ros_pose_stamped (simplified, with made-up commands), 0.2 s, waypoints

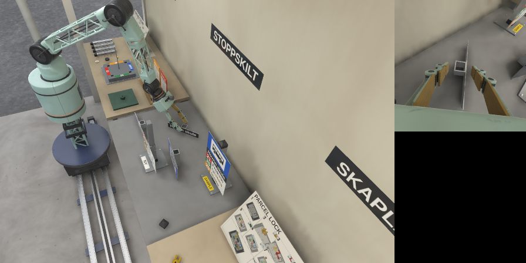R 729 -593 55, 43 -49 -76, -75 -66 0, 76. Base. Camera 258 -1764 1379, 30 60 -74, 91 -41 4
pose: {position: {x: 0.7291, y: -0.5926, z: 0.0551}, orientation: {x: 0.853, y: -0.389, z: 0.316, w: 0.143}}
gripper: {position: 0.0761}
base: {forward: 0.0000, left: 0.0000, turn_left: 0.000}

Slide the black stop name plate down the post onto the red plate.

pose: {position: {x: 0.7370, y: -0.6006, z: 0.0429}, orientation: {x: 0.853, y: -0.388, z: 0.319, w: 0.143}}
base: {forward: 0.0000, left: -0.0001, turn_left: 0.000}
